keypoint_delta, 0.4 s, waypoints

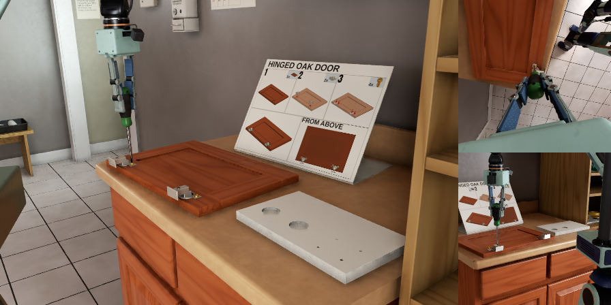R -272 189 1088, 1 100 -1, -45 -1 -89, 31. Base. Camera 378, -1 29 96, 100 3 0

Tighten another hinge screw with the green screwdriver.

R499502503518500460480501535 B500500500
